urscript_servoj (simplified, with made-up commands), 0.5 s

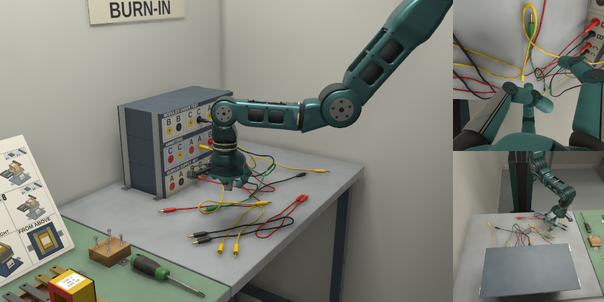R joints -30 29 65 5 -93 97, 509 157 939, 23 -53 -81, 32 -75 58, 57, tips 0 30 107, 53 31 152, -17 10 152. Torso joints 836. Base. Camera -129 1079 1441, 55 -77 -34, -82 -58 -1
servoj([-0.5178, 0.5024, 1.1283, 0.0793, -1.6206, 1.6859])
rq_move(157)
set_thumb([0.000, 0.030, 0.107])
set_index([0.053, 0.031, 0.152])
set_middle([-0.017, 0.010, 0.152])
set_torso([0.836])
set_base([0.000, 0.000, 0.0000])

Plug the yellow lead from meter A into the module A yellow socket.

servoj([-0.4101, 0.4993, 1.1106, 0.0733, -1.5714, 2.0633])
set_thumb([0.000, 0.030, 0.106])
set_middle([-0.016, 0.010, 0.152])
set_base([0.000, 0.000, 0.0005])
